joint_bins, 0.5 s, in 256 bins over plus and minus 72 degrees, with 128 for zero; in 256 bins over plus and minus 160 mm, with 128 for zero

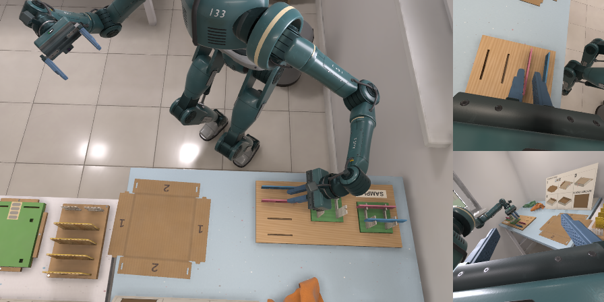R joints 38 29 -1 103 -68 84 -30, 456 -144 1114, 7 99 -7, 98 -8 -17, 110. L joints -39 55 54 98 -78 88 -70, 307 512 869, 40 -50 -77, -79 -62 -1, 16. Torso joints 337. Base. Camera 650 540 1874, -30 -25 -92, -65 76 0

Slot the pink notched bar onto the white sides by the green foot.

128 128 128 128 128 128 128 255 132 126 110 127 122 115 127 37 128 128 128 128
